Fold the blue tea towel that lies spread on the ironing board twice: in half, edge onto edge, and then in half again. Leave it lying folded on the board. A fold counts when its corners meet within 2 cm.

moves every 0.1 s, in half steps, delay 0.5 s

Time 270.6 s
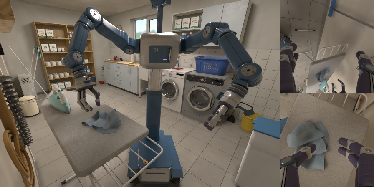C520 R439564399534593483468495406049t500466646i512532647m488533647e425455476 L566565358443579480456450425126t500575645i512426647m488426647e596475444

hold
R495496511500498500500t500499500i500501500m500501500
R490500518502490494500t500488500i500512500m500512500
R489506524502480487500
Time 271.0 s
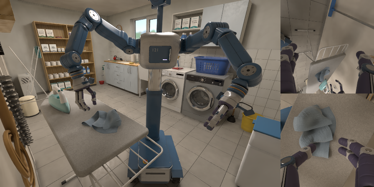C520 R434565404529595492473500404049t500466646i512532647m488533647e424456476 L566565358443579480456450425126t500575645i512426647m488426647e596475444

R486510527501474484500
R485512526502472482500
R485510526504472483500
R486510527504472483500
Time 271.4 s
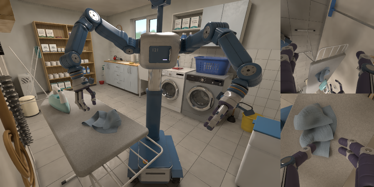C520 R434565405530595493475501403050t500466646i512533647m488533647e424457476 L566565358443579480456450425126t500575645i512426647m488426647e596475444

R488510528504472483500
R486512527504472483500
R488512525504474483500
R489512527502472482500
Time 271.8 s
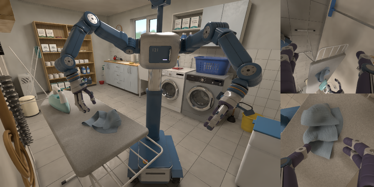C520 R432568408542591501494504400072t500455646i512544647m488544647e423463473 L565565358443579480456450425126t500575645i512426647m488426647e596475444

R489510527502472482500
R489510527504474483500
R489510527504474483500
R491512528503474485500
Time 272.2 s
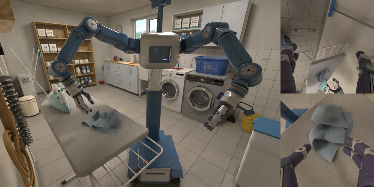C520 R430571412551585513515506401072t500455646i512544647m488544647e424471468 L566565358443579480456450425126t500575645i512426647m488426647e596475444

R492512529501472484500
R497510532504474483500
R501502527502484489500
hold
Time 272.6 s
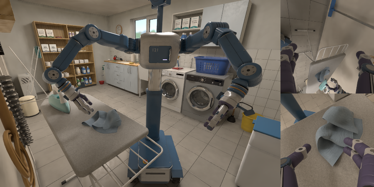C520 R428574416558577526535504407072t500455646i512544647m488544647e427481462 L566565358443579480456450425126t500575645i512426647m488426647e596475444

hold
R505494518
R506496519503502499500t500504500i500496500m500496500
R515508520504496498500t500506500i500495500
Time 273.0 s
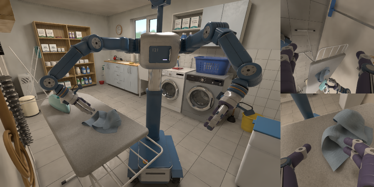C520 R426577420561569539553501415072t500455646i512544647m488544647e430493459 L566565358443579480456450425126t500575645i512426647m488426647e596475444

R526518522505490496500t500503500i500497500
R532524527506488495500t500507499i500494499m500494499
R532520527506488495500t500499500i500499500m500499500
R530518530503488495500t500499500i500501500
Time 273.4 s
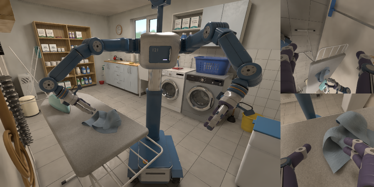C520 R426577420561569539554500416072t500455646i512544647m488544647e430493459 L566565358443579480456450425126t500575645i512426647m488426647e596475444

R527518531502490497500
R525516531501494498500i500501500
R523514530500496500500
R520510531500498500500
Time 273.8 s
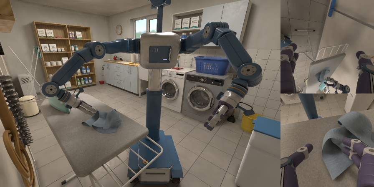C520 R430582422560565546560501420061t500461645i512539646m488539646e434501456 L566565358443579480456450425126t500575645i512426647m488426647e596475444

R519508530502498501500
R515504527503498499500
hold
hold
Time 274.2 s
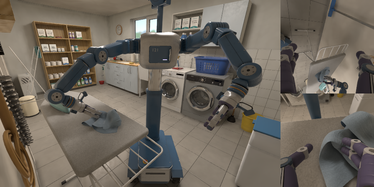C520 R434587424558563552566500425064t500459646i512540646m488540647e436504455 L565565358443579480456450425126t500575645i512426647m488426647e596475444

hold
hold
hold
Rm500500499
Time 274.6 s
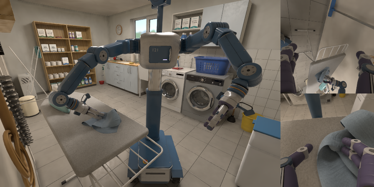C520 R435590425557562553568500427064t500459646i512540646m488540647e437505455 L566565358443579480456450425126t500575645i512426647m488426647e596475444

R509492523
hold
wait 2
R510494524t500505500i500495500m500495501
R511496527
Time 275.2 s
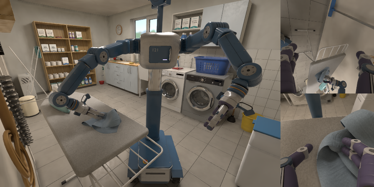C520 R435590425557562553568500427064t500459646i512540646m488540646e437505455 L566565358443579480456450425126t500575645i512426647m488426647e596475444

Rt500505500i500495500
R508494524502502501500t500505500i500495500m500495500
Rt500505500i500495500m500495500
Rt500505500i500495500m500495500
Rt500505500i500495500m500495500
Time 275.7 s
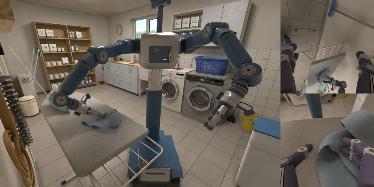C520 R436590426557563553568500427061t500461646i512538646m488539646e437504455 L566565358443579480456450425126t500575645i512426647m488426647e596475444

Rt500505500i500495500m500495500
Rt500505500i500495500m500494500
Rt500505500i500495500m500494500
Rt500505500i500495500m500494500
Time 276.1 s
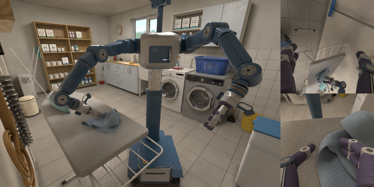C520 R436590427557563553568500426050t500466646i512533647m488534647e436502455 L566565358443579480456450425126t500575645i512426647m488426647e596475444

Rt500505500i500495500m500494500
Rt500505500i500495500m500494500
Rt500505500i500495500m500494500
Rt500505500i500495500m500494499
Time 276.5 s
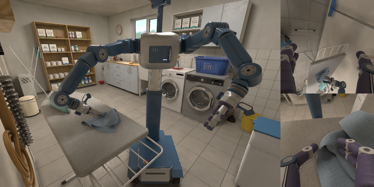C520 R436590427557563553568500426039t500472646i512527647m488529647e436502455 L566565358443579480456450425126t500575645i512426647m488426647e596475444

Rt500505500i500495500m500493499
Rt500505500i500495500m500494499
Rt500506500i500495500m500494500
Rt500506500i500495500m500495500
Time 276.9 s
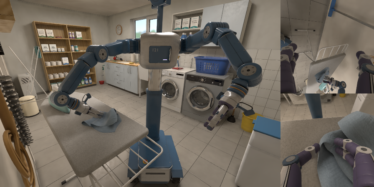C520 R436590427557563553568500426028t500478646i512522647m488524647e436502455 L566565358443579480456450425126t500575645i512426647m488426647e596475444

Rt500506500i500495500m500495500
Rt500506500i500495500m500494500
Rt500506500i500495500m500494500
Rt500507499i500494499m500494499
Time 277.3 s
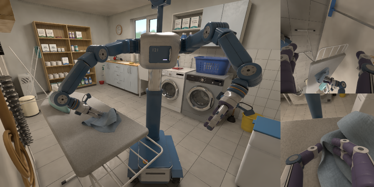C520 R436590427557563553568500426017t500483646i512516647m488518647e436502455 L566565358443579480456450425126t500575645i512426647m488426647e596475444

Rt500508499i500493499m500493499
Rt500502499i500492499
Rm500494500
Ri500497498m500493499
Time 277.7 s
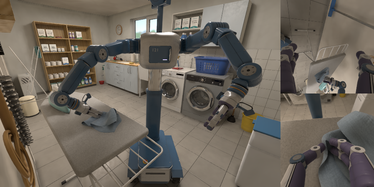C520 R436590427557563553568500427007t500489646i512512647m488513647e436502455 L566565358443579480456450425126t500575645i512426647m488426647e596475444

Rt500504498m500493499
Rm500492499
Rt500511495i500491497m500493496
Rt500520490i500484494m500486493
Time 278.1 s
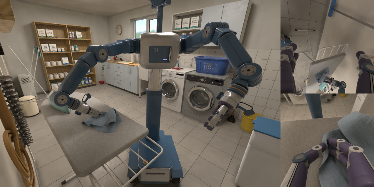C520 R436590427557563553568500427003t500490648i512510648m488510647e436502455 L566565358443579480456450425126t500575645i512426647m488426647e596475444

Rt500527485i500478490m500480489
Rt500528484i500478489m500480489
Ri500480490
hold
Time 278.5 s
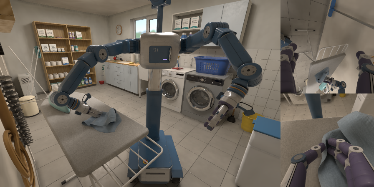C520 R436590427557563553568500427003t500489647i512510647m488507648e436502455 L566565358443579480456450425126t500575645i512426647m488426647e596475444

hold
R499492519499512504500
R493490517494524508500
R489490519492530512500
R488492521494530513500
R486490517494528513500
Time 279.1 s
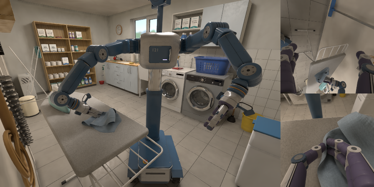C520 R436590427557563553568500427000t500490646i512506647m488506647e436502455 L566565358443579480456450425126t500575645i512426647m488426647e596475444

R487492515495528511500
R487492515495528511500
R486492517498530511500
R486492517498530511500
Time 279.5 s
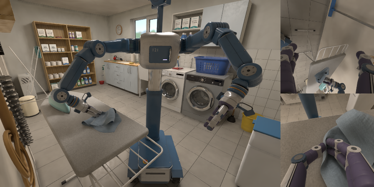C520 R435589428561568541556500417000t500490646i512506647m488507647e430491459 L566565358443579480456450425126t500575645i512426647m488426647e596475444

R488492518499528512500
R489492519499528512500
R489492519499528512500
R488492521499528512500
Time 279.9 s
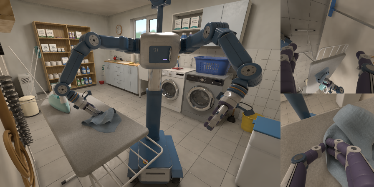C520 R433589429562574527539501408000t500490646i512506646m488507647e422483466 L566565358443579480456450425126t500575645i512426647m488426647e596475444

R488490521500528510500
R489490524500528510500
R490490522499528509500
R494490520500518507500
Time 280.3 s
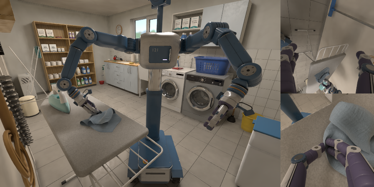C520 R431588431561578513519501402000t500490646i512506646m488506647e414478476 L566565358443579480456450425126t500575645i512426647m488426647e596475444

hold
hold
hold
hold
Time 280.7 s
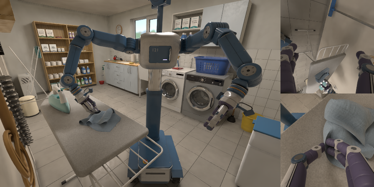C520 R429588433557582501500501400000t500490646i512506646m488506647e407477490 L565565358443579480456450425126t500575645i512426647m488426647e596475444

hold
R496490517500504500500t500527485
R495490518500508500500t500518490i500489494m500489494
Rt500496497i500509499m500509499
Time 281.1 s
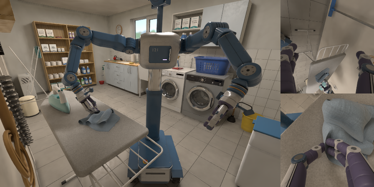C520 R429588433555583498495501400000t500490646i512506646m488506647e406477492 L566565358443579480456450425126t500575645i512426647m488426647e596475444

Rt500479499i500527500m500526500
R497488515t500476500i500526501
Rt500475501i500525501m500524500
Rt500487500i500512500m500512500
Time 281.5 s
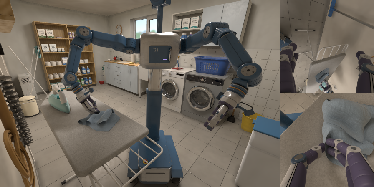C520 R429588433555583497493500400000t500490646i512506646m488506647e405478493 L566565358443579480456450425126t500575645i512426647m488426647e596475444

Rt500495500
Rt500499500
hold
hold
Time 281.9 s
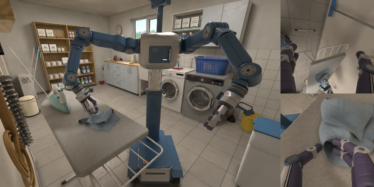C520 R428588433555583496491500400039t500472646i512527647m488527647e404478494 L565565358443579480456450425126t500575645i512426647m488426647e596475444

hold
hold
hold
hold
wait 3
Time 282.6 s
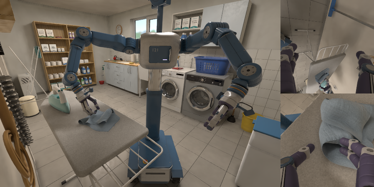C520 R428588433555583496492500400056t500463646i512535647m488536647e404478494 L566565358443579480456450425126t500575645i512426647m488426647e596475444

hold
hold
hold
R496490517
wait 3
R500482517500490500500t500505500i500495500m500495500
R503476517497480501500
R506474516497474501500t500505500i500495500m500495500
R506478519496472499500i500498500
R507484522492472502500t500509498i500494499m500493499
R509492526489474502500t500504499i500497499m500497499
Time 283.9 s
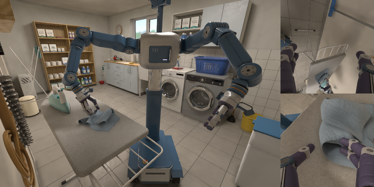C520 R428588434555583497494500400054t500464646i512535647m488535647e405478494 L565565358443579480456450425126t500575645i512426647m488426647e596475444

R511498527486478503500t500508498i500494499m500493499
R511502527484480502500t500497501i500501501m500501501
R506506523484486502500i500502501m500502501
R501510520486492503500
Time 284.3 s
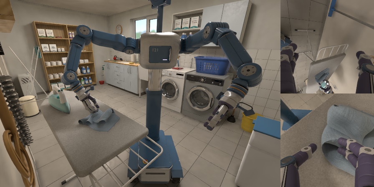C520 R430585434555583504514495401044t500470645i512530647m488530647e406476491 L566565358443579480456450425126t500575645i512426647m488426647e596475444

R498512518489498502500m500502500
R498508518489500502500
R498500518
hold
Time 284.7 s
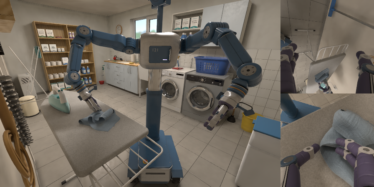C520 R433587436554584502528485405039t500472645i512528647m488527647e405477494 L566565358443579480456450425126t500575645i512426647m488426647e596475444

hold
hold
hold
hold
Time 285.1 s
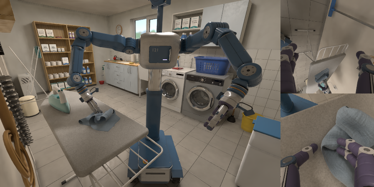C520 R433591437553585496529478407042t500470646i512529647m488529647e404479496 L565565358443579480456450425126t500575645i512426647m488426647e596475444

hold
R496478517506500499500t500505500i500495500m500495500
R496466517510500500500
R497460515513502499500t500505500i500495500m500495500
R498460518513504499500t500505500i500495500m500495500
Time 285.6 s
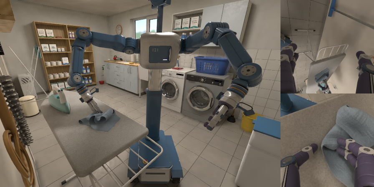C520 R433591436552585496529478407042t500470646i512529647m488529647e404479496 L566565358443579480456450425126t500575645i512426647m488426647e596475444

R503466524513508499500t500505499i500496499m500496499
R510472531513514499500t500513496i500490497m500489497
R516480537513516499500t500519492i500485495m500485495
R515484539513516499500t500514495i500489497m500489497
R506488533507510500500t500492503i500505502m500505502
